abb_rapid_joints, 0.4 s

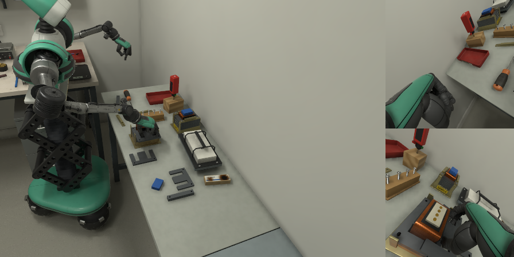R joints 76 87 -97 114 59 -29 35, 455 -343 74, 4 9 -100, 99 16 5, 35, tips 15 22 124, 23 72 126, 6 72 126, -10 42 56, -22 42 51. L joints -8 59 21 130 64 -77 8, 410 322 195, 0 1 -100, -95 30 0, 0, tips 21 -44 81, 18 -47 124, 6 -44 75, -10 -40 66, -22 -39 59. Torso joints 292. Base. Camera 286 -1535 1005, 26 76 -59, 96 -27 8
T_ROB_R: MoveAbsJ [75.9,87.5,-97.3,114.0,58.9,-28.9,35.2], vmax, fine, tool0;
T_ROB_R: g_MoveTo 34.7;
T_ROB_R: Set_thumb [15.4,22.3,124.4];
T_ROB_R: Set_index [23.3,72.0,125.6];
T_ROB_R: Set_middle [6.4,72.0,125.9];
T_ROB_R: Set_ring [-10.4,42.2,56.2];
T_ROB_R: Set_little [-21.9,41.9,51.0];
T_ROB_L: MoveAbsJ [-8.4,58.8,21.5,130.0,63.5,-76.9,8.1], vmax, fine, tool0;
T_ROB_L: g_MoveTo 0.0;
T_ROB_L: Set_thumb [21.2,-43.7,80.7];
T_ROB_L: Set_index [17.7,-46.7,124.2];
T_ROB_L: Set_middle [5.8,-43.5,74.5];
T_ROB_L: Set_ring [-10.2,-40.0,66.1];
T_ROB_L: Set_little [-22.3,-38.7,59.4];
Set_torso [292.0];
Set_base [0.0,0.0,0.0];

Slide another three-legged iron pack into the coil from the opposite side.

T_ROB_R: MoveAbsJ [75.8,87.6,-97.1,115.1,57.5,-29.5,36.8], vmax, fine, tool0;
T_ROB_R: g_MoveTo 19.8;
T_ROB_R: Set_thumb [17.0,43.5,118.7];
T_ROB_R: Set_index [22.6,61.5,122.5];
T_ROB_R: Set_middle [5.7,60.6,121.8];
T_ROB_R: Set_ring [-10.2,42.0,56.4];
T_ROB_R: Set_little [-21.5,41.9,50.9];
T_ROB_L: MoveAbsJ [-8.6,58.6,21.7,130.0,63.6,-76.9,7.9], vmax, fine, tool0;
T_ROB_L: Set_thumb [21.2,-43.9,80.8];
T_ROB_L: Set_index [17.5,-48.1,124.6];
T_ROB_L: Set_middle [5.8,-43.5,74.4];
T_ROB_L: Set_ring [-10.2,-40.0,66.0];
T_ROB_L: Set_little [-22.2,-38.8,59.3];
Set_base [0.0,0.1,0.0];
